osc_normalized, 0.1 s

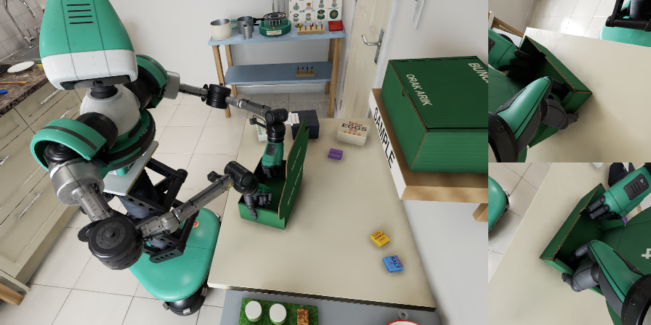R 531 -120 42, 10 -34 -93, 22 92 -32, 5, tips 15 32 123, 23 52 125, 6 53 124, -10 43 56, -22 42 51. L 564 96 27, 23 20 -95, 35 89 28, 17, tips 16 -29 124, 23 -64 124, 6 -59 121, -11 -48 64, -22 -42 52. Base. Camera 681 -636 784, -23 69 -69, 97 20 -11

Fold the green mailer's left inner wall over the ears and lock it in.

[0.000, 0.000, 0.000, 0.000, 0.000, 0.000, 1.00, 0.000, 0.000, 0.000, 0.000, 0.000, 0.000, 0.000, 0.000, 0.000, 0.000, 0.000, 0.000, 0.000, 0.000, 0.000, -0.001, 0.003, 0.000, 0.000, 0.000, 0.000, 0.67, -0.004, -0.014, 0.005, 0.000, -0.005, 0.006, 0.000, -0.006, 0.012, 0.003, 0.026, 0.008, 0.000, 0.010, 0.026, 0.000, 0.000, 0.000]
